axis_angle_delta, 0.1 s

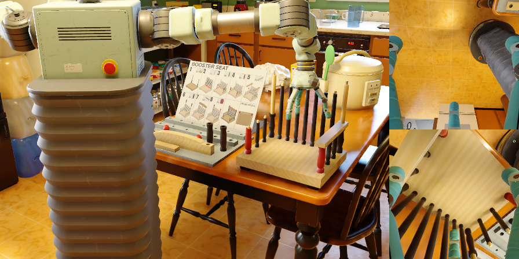R 158 -678 222, -18 0 -98, 40 91 -8, 140, tips 0 -80 147, 67 39 147, -67 39 147. L 511 254 465, 0 0 -100, 0 -100 0, 142, tips 0 82 147, 71 -41 147, -71 -41 147. Base. Camera -1241 -328 712, 93 2 -36, 2 -100 -2

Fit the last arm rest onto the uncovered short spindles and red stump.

right position: 3.4 7.6 -1.0; rotation: 0.01 0.01 1.00 8.0; gripper: 14.2; thumb: 0.0 -0.3 -0.1; index: 0.4 0.2 0.0; middle: -0.5 0.2 -0.1
left position: 0.0 0.0 0.0; rotation: -0.67 -0.71 -0.21 0.1
base: 0.0 0.0 0.0
